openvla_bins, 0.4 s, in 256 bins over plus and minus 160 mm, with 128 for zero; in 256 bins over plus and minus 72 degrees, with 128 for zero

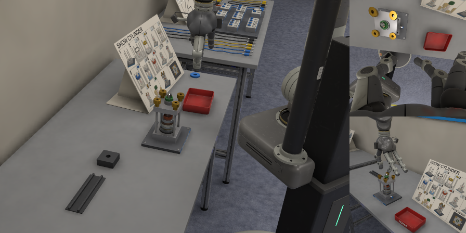R 81 -193 1392, -5 85 52, 17 -50 85, 44, tips 0 -40 176, 30 123 159, 0 27 178, -30 123 159. Base. Camera 824, 6 -86 -51

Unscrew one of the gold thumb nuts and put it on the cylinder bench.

97 162 114 131 83 101 11 128 136 125 128 126 130 128 118 124 128 126 130 128 128 128
